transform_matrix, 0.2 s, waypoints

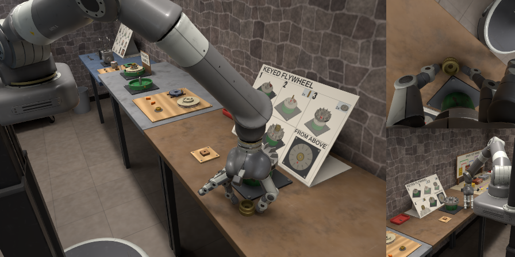R 510 -409 37, 0 1 -100, -58 82 1, 50, tips 0 -38 176, 30 125 157, 0 36 179, -30 121 160. Base. Camera 135 -928 606, 35 81 -47, 90 -43 -6
matrix: -0.815 -0.579 -0.002 0.510 -0.579 0.815 0.005 -0.409 -0.001 0.006 -1.000 0.037; gripper: 0.050; thumb: 0.000 -0.038 0.176; index: 0.030 0.125 0.157; middle: 0.000 0.036 0.179; ring: -0.030 0.121 0.160
base: 0.000 0.000 0.000

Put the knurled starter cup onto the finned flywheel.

matrix: -0.815 -0.579 -0.001 0.509 -0.579 0.815 0.003 -0.409 -0.001 0.003 -1.000 0.028; gripper: 0.049; thumb: 0.000 -0.036 0.176; middle: 0.000 0.034 0.178; ring: -0.030 0.124 0.157
